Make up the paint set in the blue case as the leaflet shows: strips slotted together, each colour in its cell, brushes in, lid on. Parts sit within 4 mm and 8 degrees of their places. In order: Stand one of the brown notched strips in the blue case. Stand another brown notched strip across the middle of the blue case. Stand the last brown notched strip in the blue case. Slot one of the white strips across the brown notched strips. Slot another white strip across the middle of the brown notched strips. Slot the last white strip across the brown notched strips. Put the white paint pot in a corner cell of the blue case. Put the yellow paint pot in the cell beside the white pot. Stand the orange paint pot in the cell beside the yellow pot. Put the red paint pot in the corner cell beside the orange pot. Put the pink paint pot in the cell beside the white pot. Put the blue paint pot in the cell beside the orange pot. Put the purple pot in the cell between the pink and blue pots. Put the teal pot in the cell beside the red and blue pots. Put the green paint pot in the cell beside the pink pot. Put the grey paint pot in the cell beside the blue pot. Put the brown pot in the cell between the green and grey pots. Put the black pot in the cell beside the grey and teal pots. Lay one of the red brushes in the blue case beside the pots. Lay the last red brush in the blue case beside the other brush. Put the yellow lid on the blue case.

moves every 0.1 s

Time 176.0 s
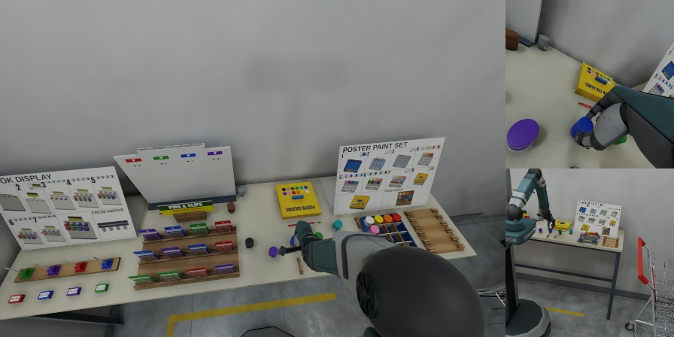C551 R539690321488599503525500597018t515523625i515568626m507544574e539556258 E583552

Rt501511497i502489497m500500497
Rt501513497i502487496
Rm500500497
R500494500t501514497i502487497m500500497
R500484500m500500497
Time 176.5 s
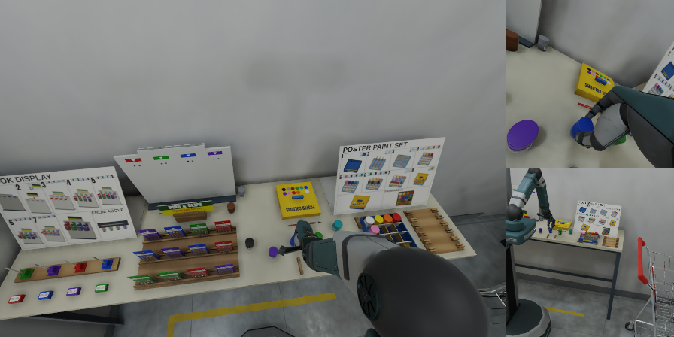C551 R539688321488599503525500597016t515524624i516566625m507544570e539555257 E583552

R503472500m500500497
R508462500500501500500
R520463502500504500500m500500497
R537473504500507499500
R550484507500509499500m500500497
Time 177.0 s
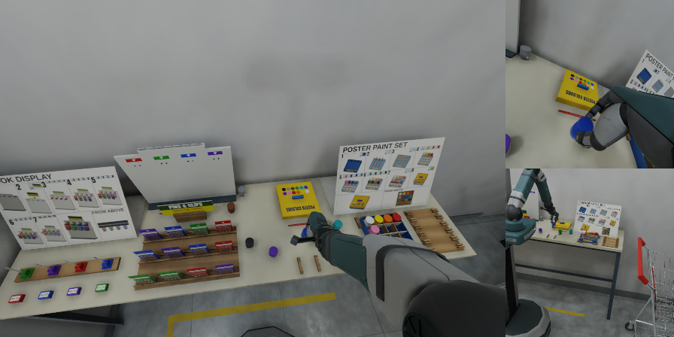C551 R550673323489599504531500595016t515525624i516566626m507544566e542546247 E583552

R555490507499509499500
R556491507500509499500t502514497m500501498
R557492506500510499500
R558494505500510499500
R558496506500509499500
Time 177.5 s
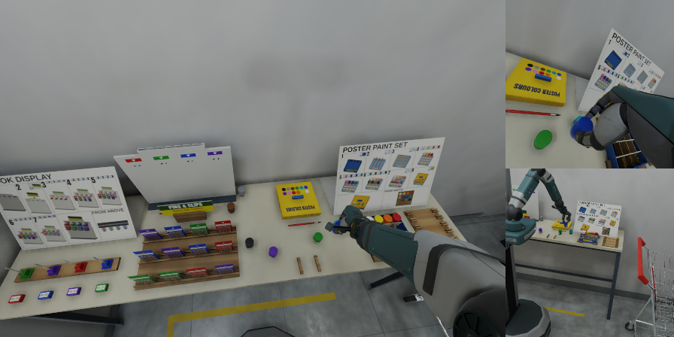C551 R578669326491599505547500588016t515525624i516566626m507545563e553547246 E583552

R558499506500509499500
R558501505500510500500
R558503505500510500500
R557505505501509500500
R557507505501509500500
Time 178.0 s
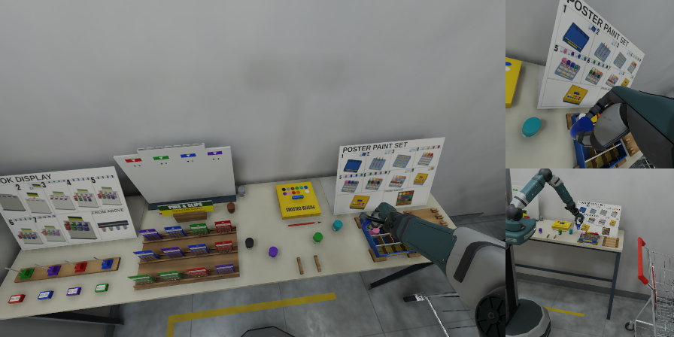C551 R607670329492599506561500579016t515525624i516566626m507545563e565554248 E583552

R557509505501509500500
R555508505501509500500
R551508505501508500500
R543506504501507500500
R532505502501505500500
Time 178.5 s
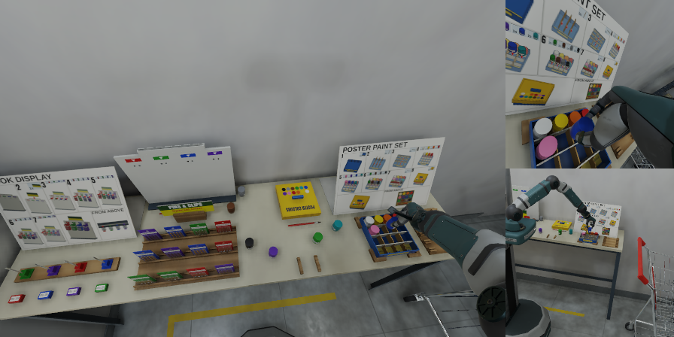C551 R632674332491599508572501569016t515525624i516566626m507545563e577565250 E583552

R520503501501503500500
hold
hold
hold
R501509498
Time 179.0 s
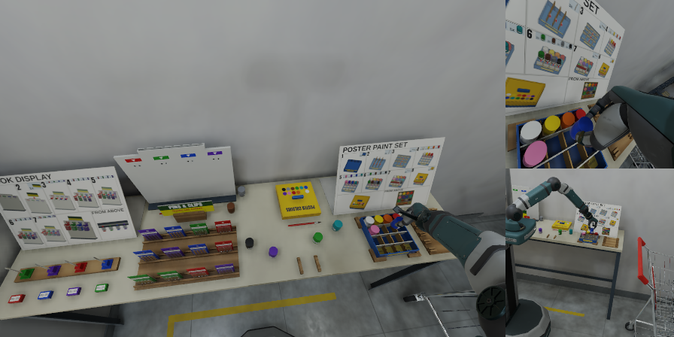C551 R635675332492599509573500568016t515525624i516566626m507545563e579568251 E583552

R502519498
R501526499500500500500t503513497m500500499
R500526500
R499522500
R500516500
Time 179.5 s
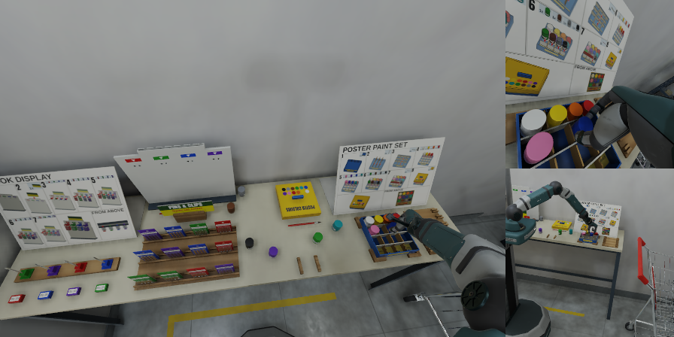C551 R636687332492599509573500568016t517525624i516566626m507545562e581575253 E583552

R500509500
Rt500509498i500490497
Rt500506499i500494498m500500501
hold
Rt500505499i501495499
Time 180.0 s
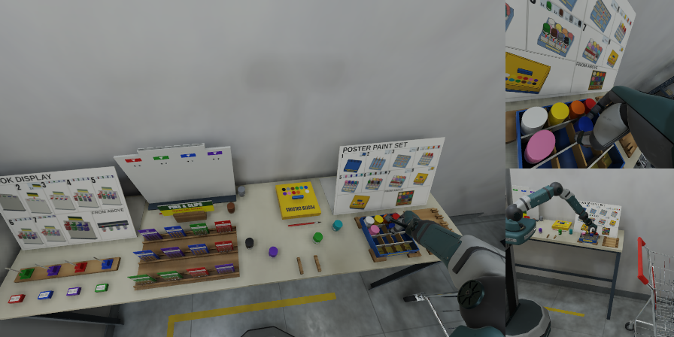C551 R636689332492599509573500568017t517524625i515567625m507545563e582577254 E583552

Rt500502500i500498500
Rt500499500i500501500m500500499
Rt500497500i500503500
Rt500496500i500504500
hold
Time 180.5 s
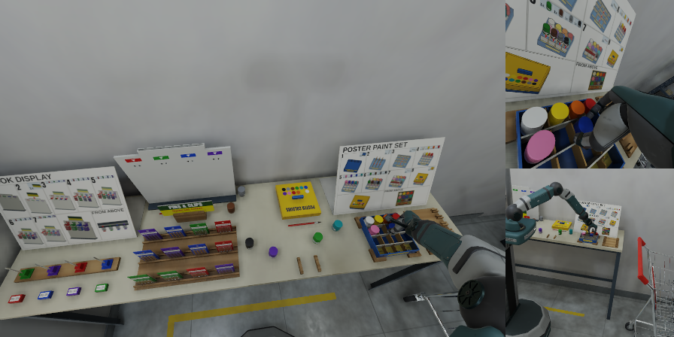C551 R636689332492599509573500568022t517521625i515571626m507545562e582577254 E583552

Rt499500500i500502500m500499505
Rm500499506
R500498500m500500506
R499490500m499500506
R495481499500499500500t499500500m499500505
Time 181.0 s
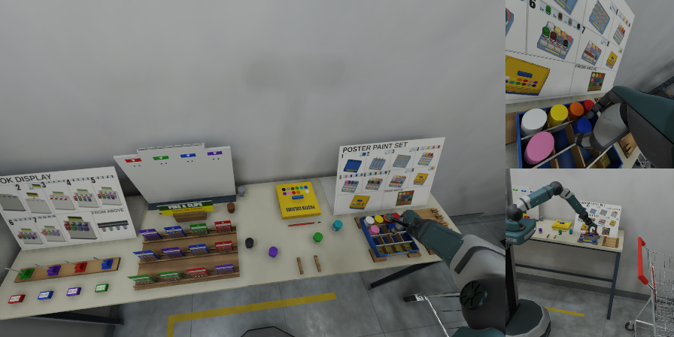C551 R635686332492599509573500568022t516521625i515572626m506544571e581576254 E583552

R480479496499496499500m500500502
R463482493499493499500m500500502
R450490491499491499500
R445496490499491499500
R443500490498490499500m500500501
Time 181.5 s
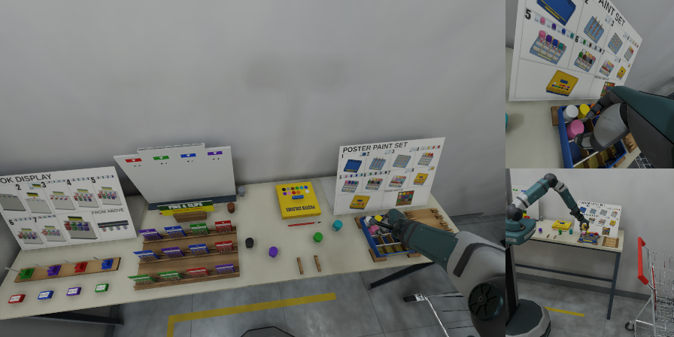C551 R614680328493600507564499577022t515521625i515572626m506544573e572563251 E583552

R442501490498489499500
R442501490499489499500
R442500490499490499500
R442500490499490500500
R442500491499490500500
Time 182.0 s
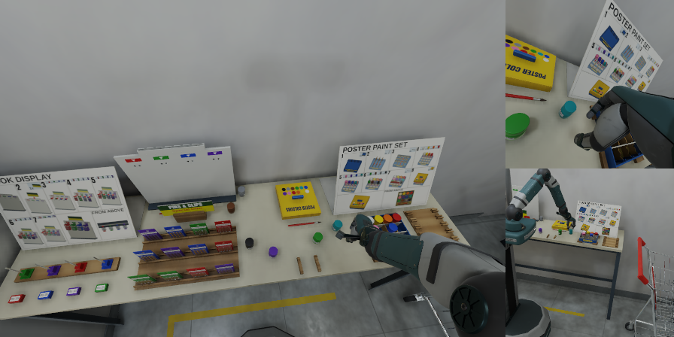C551 R585680323495600504548499588022t515521625i515572626m506544574e560554251 E583552

R442500491500489500500
R442500491500489500500
R441501490500489501500
R441501490499489501500
R441500490499489501500
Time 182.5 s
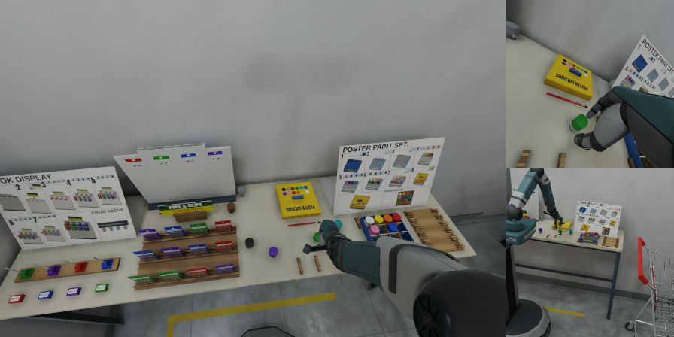C551 R557681317494600502530500595022t515521625i515572626m506544574e548549250 E583552

R441500490500489501500
R441500490500489502500
R442501490500489502500
R444500491500490502500
R449500491500490502500
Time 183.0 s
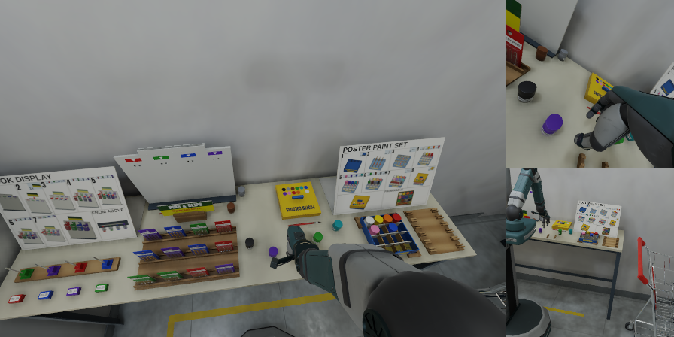C551 R528681313492600501511500599022t515521625i515572626m506544574e535547249 E583552

R460500493500492501500
R471500495500495501500
R484500498
R493500499500499501500
hold
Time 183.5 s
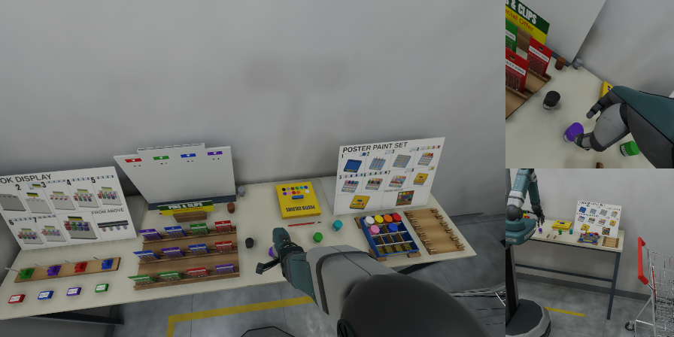C551 R519681311490600501504500600022t515521625i515572626m506544574e529547249 E583552

hold
R499506500t500498500i500502500
R500512500
R500516501
R500517501
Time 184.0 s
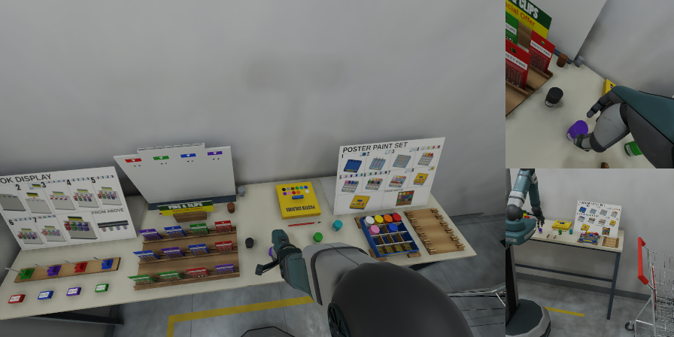C551 R518686311490600501504500600025t515519625i515574626m506544574e528550252 E583552

R500515500500500500500
R500511500
R500506499
hold
hold
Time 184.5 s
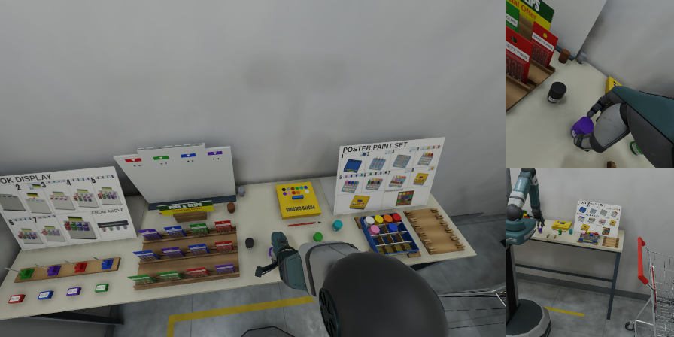C551 R518690311490600500504500600025t515519625i515574626m506544574e528553256 E583552

hold
Rt500506500i500494500
hold
Rt500506500i500494500
Rt500505500i500494500
Rt500502499i500497499
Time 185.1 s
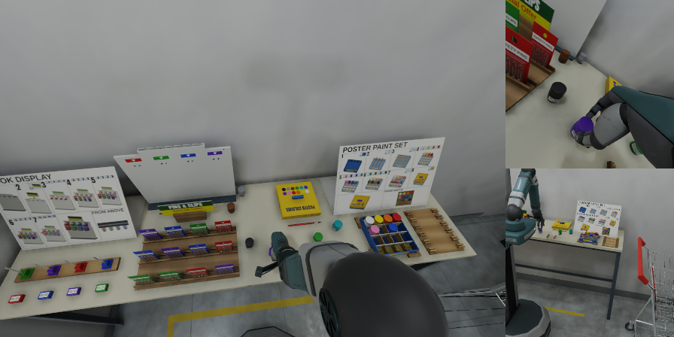C551 R518690311490600500504500600016t515525625i515569626m506544574e528553256 E583552

Rt500507498i501492498m500500499
Rt501512497i502488497m500500497
Rt501514497i502487497
R500498500m500500497
R500490500t501514497m500500497
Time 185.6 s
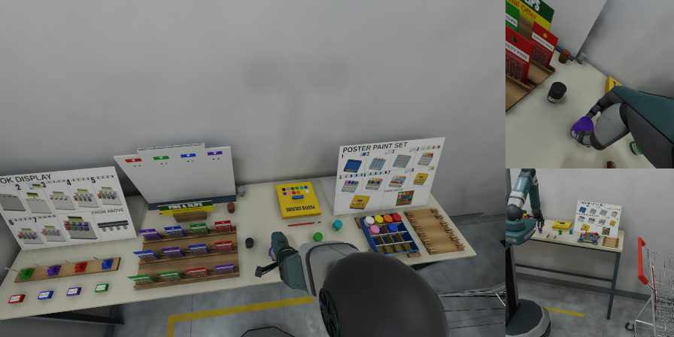C551 R518689311490600500504500600015t515526624i515567625m506544571e528553255 E583552

R501479500m500500497
R506466501500501500500m500500497
R514460503500503500500
R530468505500506499500i502487496m500500497
R545480508500509499500
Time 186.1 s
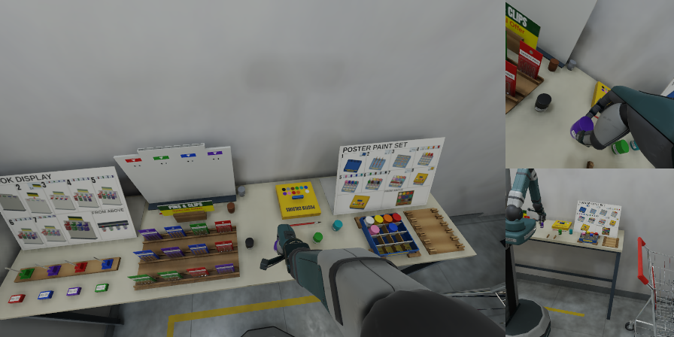C551 R524674312491600501509500600014t515526624i516567625m506544566e532543245 E583552

R553488511499510498500m500500497
R556491511499510498500
R557492510500511498500
R558493510500511499500t502513497i501487497m500501499
R558494511500511499500
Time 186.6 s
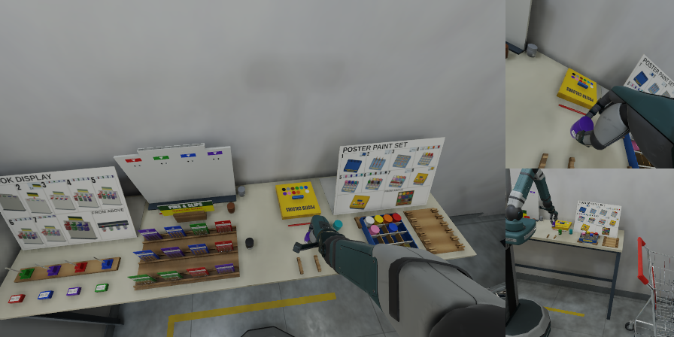C551 R552670318493600502527500596015t515526624i516567625m506544563e543542243 E583552

R558496511500511499500
R559498510500510499500
R559500509500510499500
R558502509501510499500
R558504509501510500500
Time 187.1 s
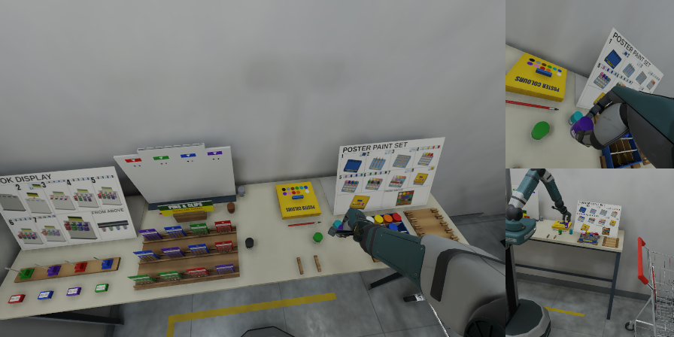C551 R580669323494600503544500590015t515526624i515567625m506545563e554546245 E583552

R558506509500510500500
R557507509500510501500
R557508509501510501500
R557507509502510500500
R554507509502509500500
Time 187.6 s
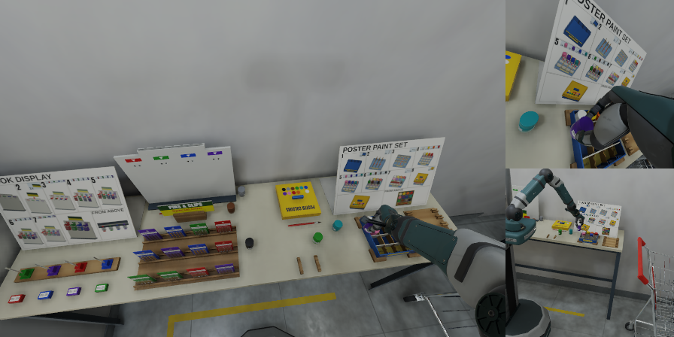C551 R609672328493600504560500580015t516526624i515567625m506545563e567556249 E583552

R549507508501508501500
R538505506501507501500
R526503504501505500500
R514501501
hold
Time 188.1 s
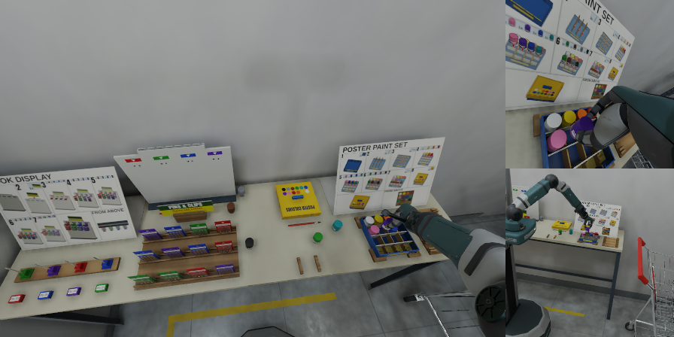C551 R626675331492600506568501573015t516526624i515567625m506545563e575564251 E583552

hold
hold
R500509500
R499519501
R499526501
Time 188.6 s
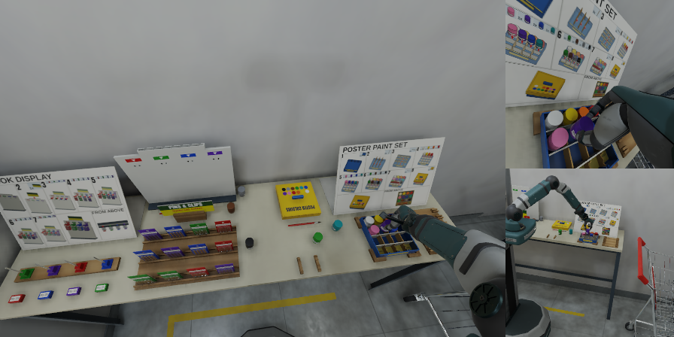C551 R626680331493600506568500574015t516526624i515567625m506545563e576566252 E583552

R499527500
R500523499
R500517499
R500509500
hold
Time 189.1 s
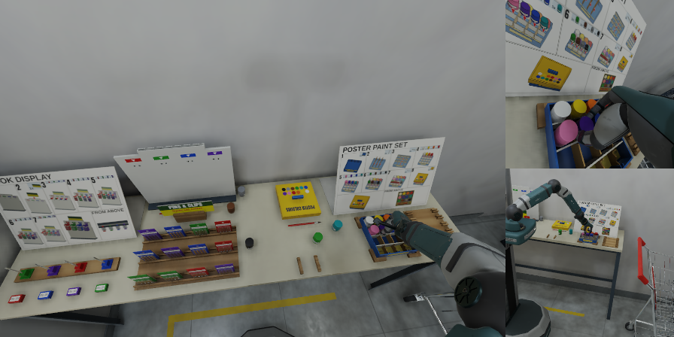C551 R626689331493600507568500574015t515526624i515567625m506545563e578573255 E583552

hold
R500500500500500500500t501510498i501490498
Rt500503499i500497499
Rt500499500i500501500
Rt500497500i500503500
Rt500496500i500504500
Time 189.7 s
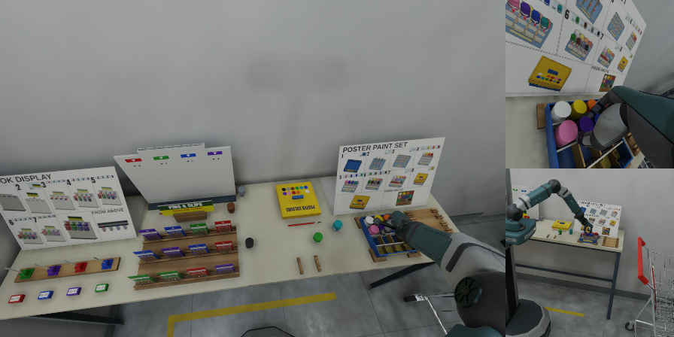C551 R626689331493600507568500574019t515523625i515570626m506545563e578573255 E583552

hold
hold
hold
R500498499
R500491499
R497483500500499500500m500499504
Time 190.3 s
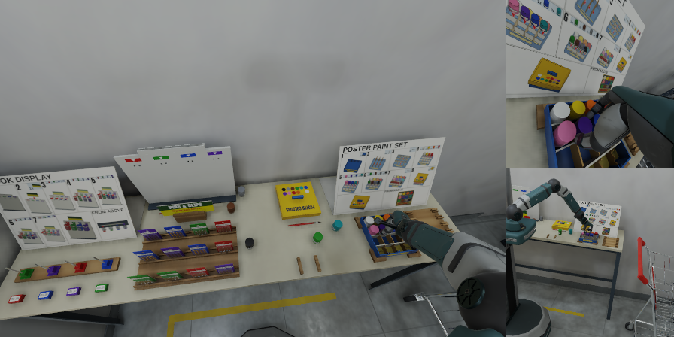C551 R626687331493600507568500574022t515521624i515572625m506545563e577572254 E583552

R483479502499496499500m500500506
R468482504499492498500m500500506
R456489505498489497500m500500506
R450496506498487497500m500499504
R448500506498487498500m500499504
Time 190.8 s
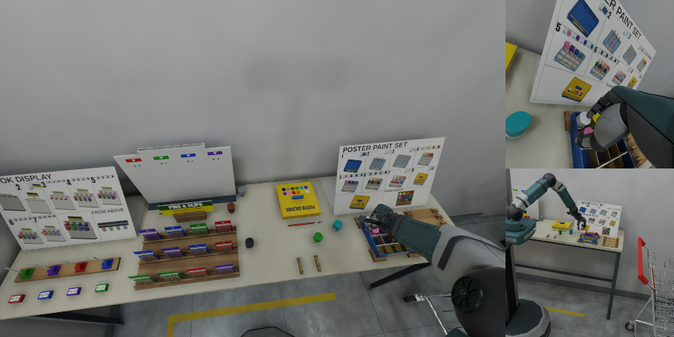C551 R607681333496600503554499584022t515521624i515572626m507544572e569563254 E583552

R447500507498487498500m500500502
R450500506498487498500
R455500506499488498500m500500501
R466500504499491499500
R476500503499494499500
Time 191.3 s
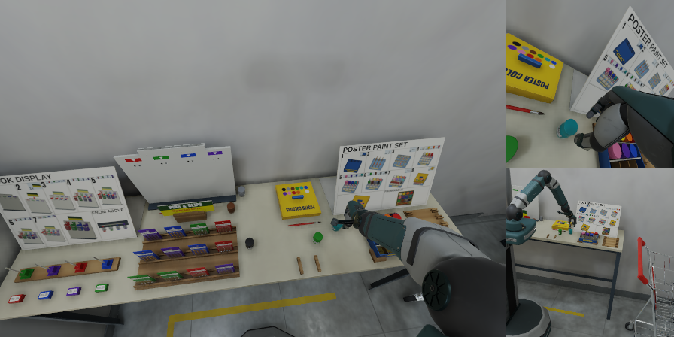C551 R586681336500600500537500593022t515521624i515572626m507543574e559559256 E583552

R487500502
R494500501
hold
hold
R500506500500500500500t500498500i500502500
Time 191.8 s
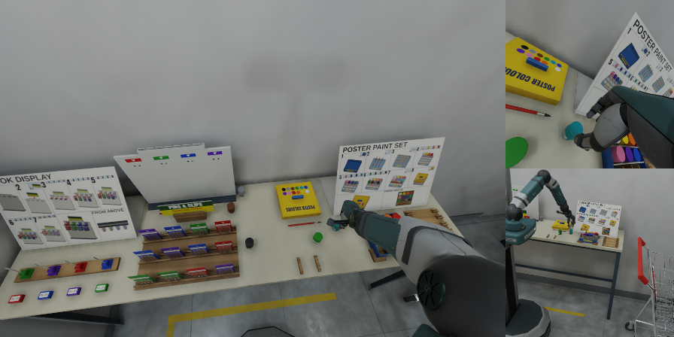C551 R584681336500600500535500594022t515521624i515573626m507543574e558559256 E583552

R500513501
R500517501t500499500
R500517501
R500514499
R500511499
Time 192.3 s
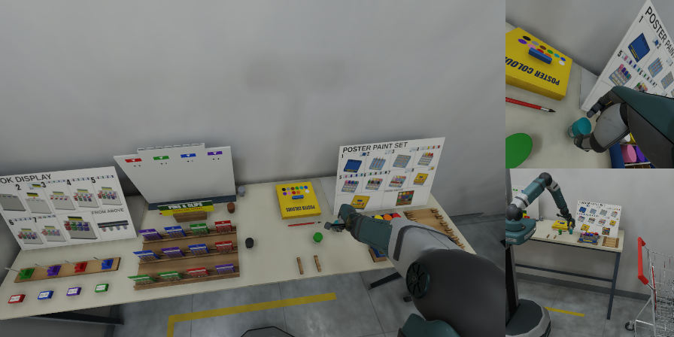C551 R584689336500600500535500594024t515519624i515574626m507543574e559564259 E583552

hold
R500502500
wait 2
Rt500506500i500494500
hold
Rt500505500i500494500
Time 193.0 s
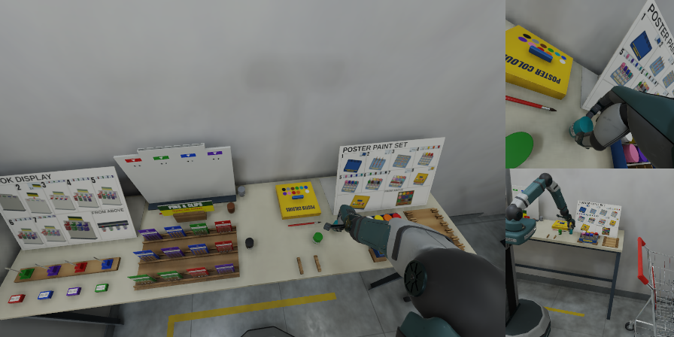C551 R584690336500600500535500594017t515524624i515570626m507543574e559565260 E583552

Rt500504500i500494500
Rt500501500i500498500
Rt500505498i501494498m500500499
Rt501511497i502489497m500500497
Rt501513497i502487497
R500495500m500500497
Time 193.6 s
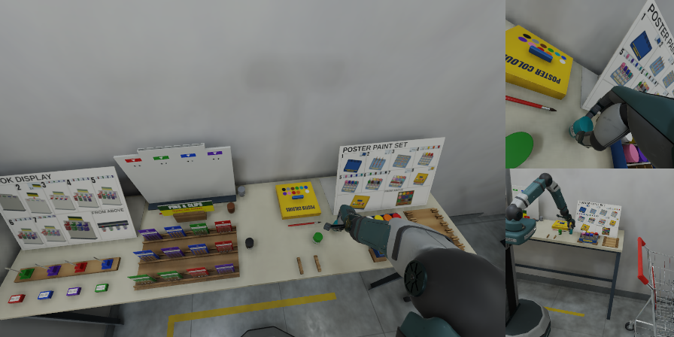C551 R584690336500600500535500594015t515525624i516567625m507543572e559565260 E583552

R500485500t501513497i501488497m500500497
R503472499m500500497
R507462499500501500500m500500497
R519462499500503500500
R536470499500506500500m500500497
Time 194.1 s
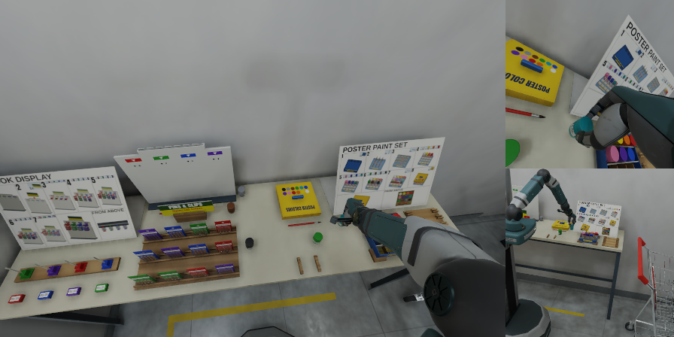C551 R587676336500600500537500593014t515526624i515567625m507543568e558557254 E583552

R550480498499508500500
R555487497499508500500m500500497
R556493497500508500500
R556497497500509500500
R557502497500509500500m500501499
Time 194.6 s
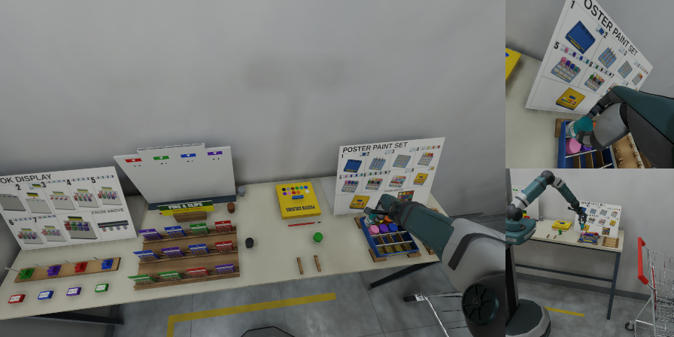C551 R614669335500600499550501586014t515526624i515567625m507543564e568559251 E583552

R557506497500508500500
R555509496501508499500
R551510496501507499500
R542510497501506500500
R531508498501505500500
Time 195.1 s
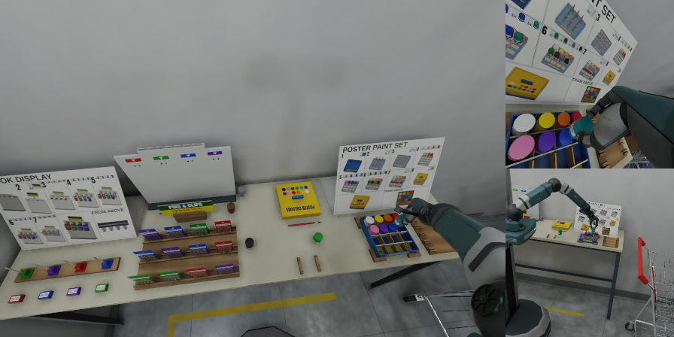C551 R640674334500600500562501579015t515526624i515567625m507544563e580571252 E583552

R519504498
R508501499
R503500499
R501500499500500500500
hold
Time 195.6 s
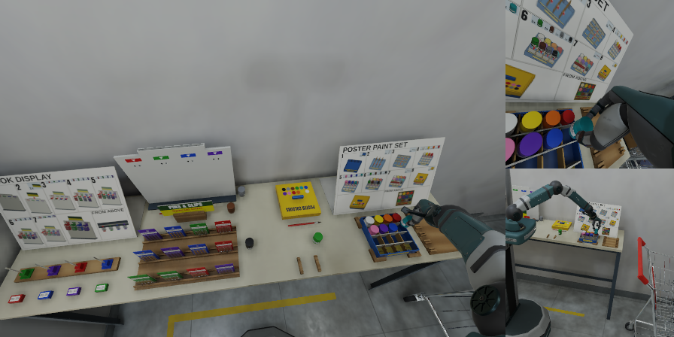C551 R645675334500600500564500577015t515526624i515567625m507544563e583574252 E583552

hold
R499509500
R498519500
R498526500
R499525500
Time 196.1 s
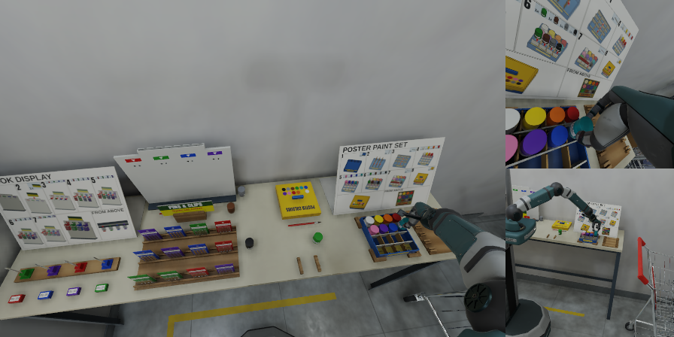C551 R644681334500600500563500577015t515526624i515567625m507544563e583578253 E583552

R500522499
R500517499
R500509500
R500503500
hold
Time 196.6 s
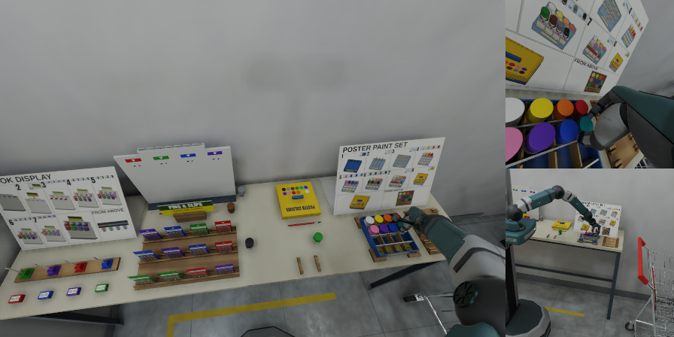C551 R644689334500600500563500577015t515526624i515567625m507544563e585582255 E583552

hold
Rt500506499i501494499
Rt500501500i500499500
Rt500498500i500502500
Rt500496500i500504500
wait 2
Rt501500500i500502500
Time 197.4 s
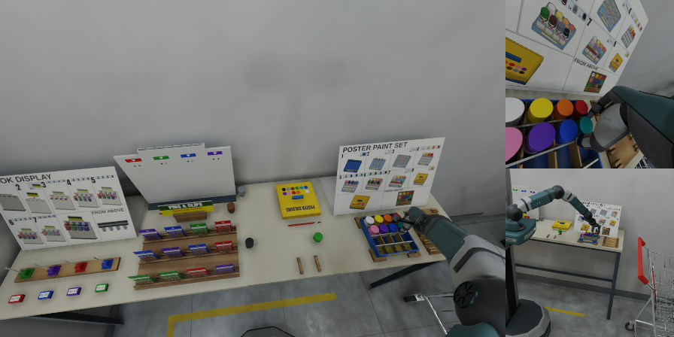C551 R644689334500600500563500577021t515521624i515571626m507544563e585582255 E583552

hold
R499495500t500501500
R499485500
R489479498500499500500i500501500m500500502
R471480496500498500500m500499504
R455487494501496501500t500499500m500500506
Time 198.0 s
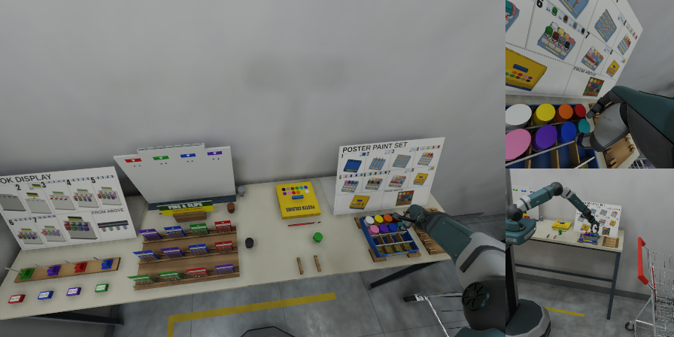C551 R639682333500600501562500578021t515522624i515573626m507544565e581575253 E583552

R447494493501496501500m500500506
R444499493501496502500m499500506
R444500493501496502500
R443500493501495502500i500499500
R442501493501495503500m500500502
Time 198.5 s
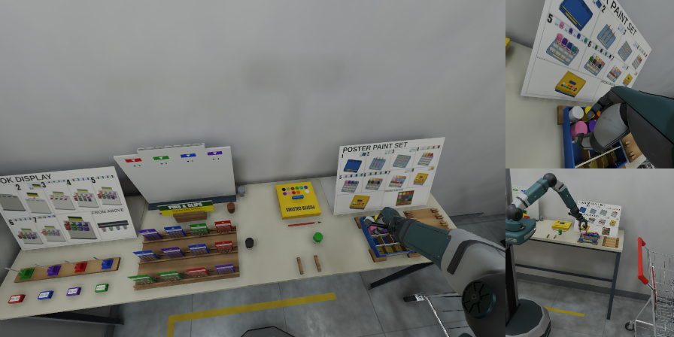C551 R611680329498600503556499583022t515521624i515573626m506544573e570561252 E583552

R442501493501495503500
R443501494501495503500
R443500494501495504500
R442500494501496504500
R444500494501495504500
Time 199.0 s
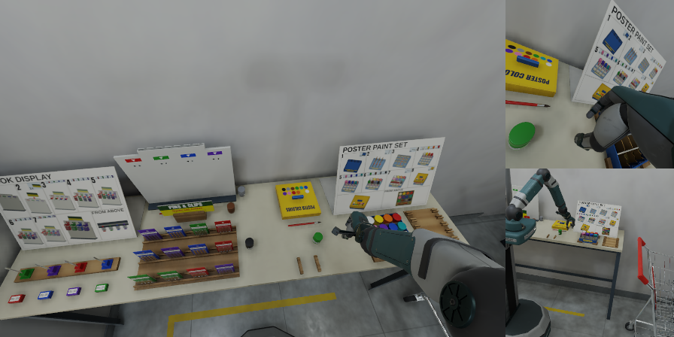C551 R582680326492600505549499587021t515521624i515572626m506543574e558554252 E583552

R447500494501495504500
R455501495501496503500
R466501496501497503500
R479500498
R490500500
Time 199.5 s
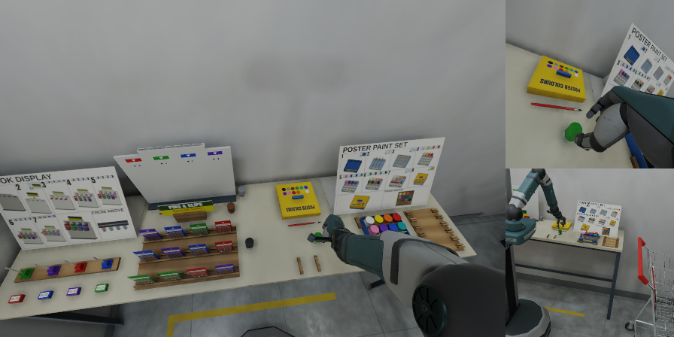C551 R563681324487599506543500590021t515521624i515572626m506543574e550552252 E583552

hold
hold
hold
R500506500t500498500i500502500
R500513500
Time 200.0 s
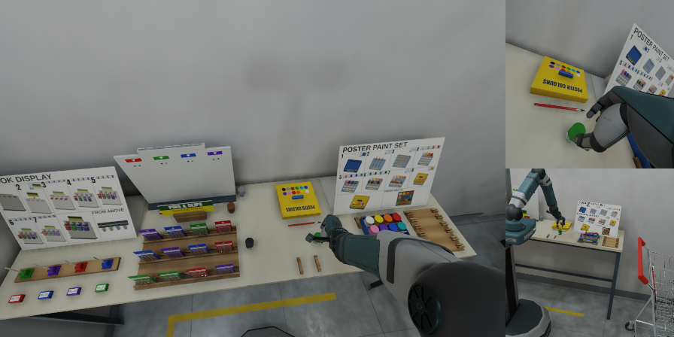C551 R562682324487599506543500590023t515521624i515573626m506543574e549552253 E583552

R500517501
R500516501
R500514500
R500511499
R501506499
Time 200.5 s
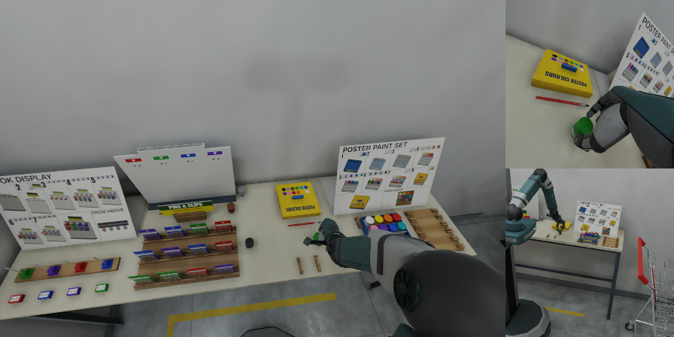C551 R562690324487599506543500590024t515520624i515574626m506544574e550558257 E583552

hold
R500500500
hold
Rt500505500i500494500
hold
Rt500505500i500494500
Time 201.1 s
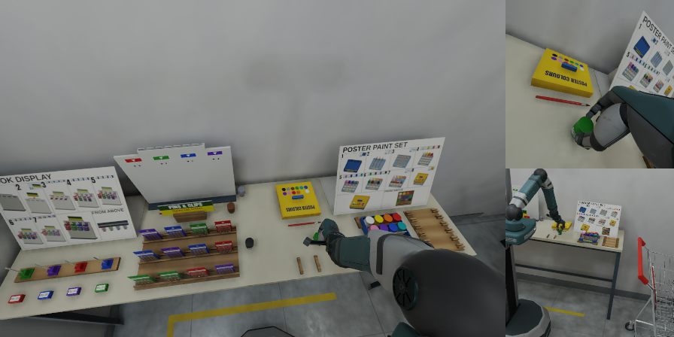C551 R562690324487599506543500590018t515524624i515570626m506544574e551558257 E583552

Rt500504500i500494499
Rt500501500i500498499
Rt500504499i500494499m500500499
Rt500509498i501490498m500500497
Rt501513497i502486497
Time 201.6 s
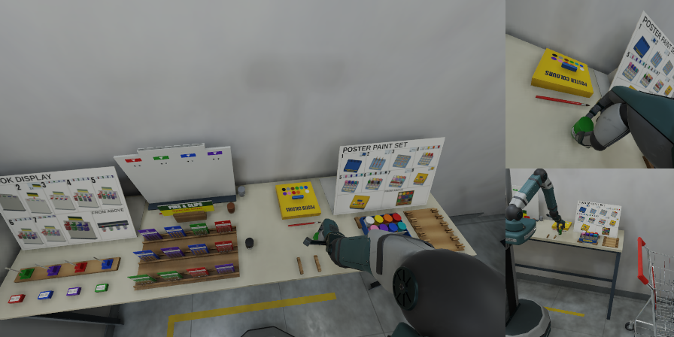C551 R562690324487599506543500590015t515525624i515567625m506544572e551558257 E583552

R500498500m500500497
R500491500t501514497m500500497
R501481499m500500497
R503470499m500500497
R508464499500501500500
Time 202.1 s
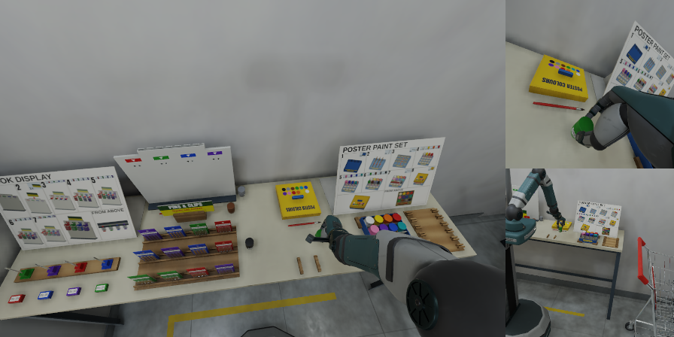C551 R563681324487599506544500590015t515525624i515566626m506544568e550553253 E583552

R524471499500504500500i502487496m500500497
R540483497500508500500
R550494497499509500500m500500497
R552498497500510500500
R553500496500510500500
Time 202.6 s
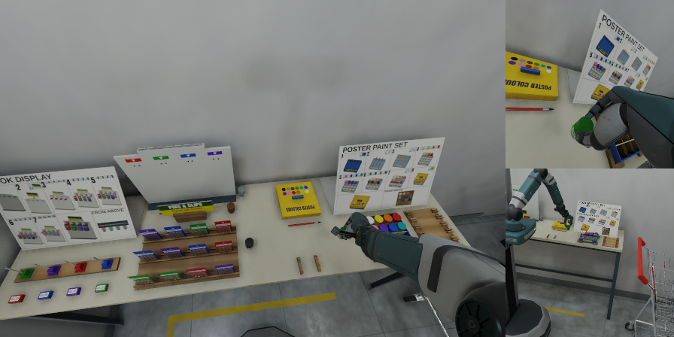C551 R584674323488599508556500583015t515525624i516566625m506544564e556549247 E583552

R553500496500509499500t502513497m500501498
R554501496500509499500
R553501496500509500500
R549501495500509500500
R544500496501508500500
